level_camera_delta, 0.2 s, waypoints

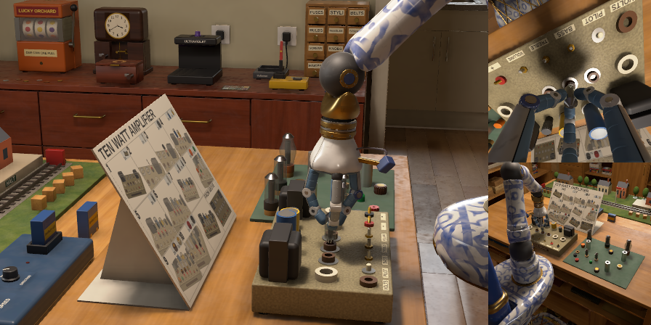R 152 481 1229, -3 100 -1, -88 -3 -46, 14, tips 0 -14 146, 14 8 146, -14 8 145. Base. Camera 594, 0 30 96, 100 0 0

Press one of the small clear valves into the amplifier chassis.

R500505500500500500486t500513493i483488489m517491490 B500500500
